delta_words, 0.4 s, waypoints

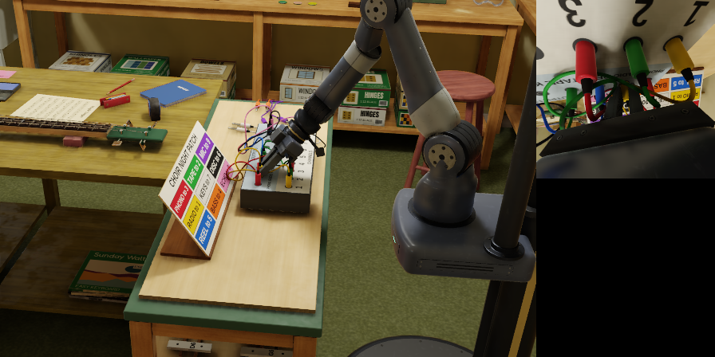R 8 900 1629, -65 75 -16, 24 0 -97, 13. Base. Camera 998, 1 49 87, 100 -2 0

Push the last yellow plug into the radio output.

R right 1 tipaway 0 open 11 B500500500
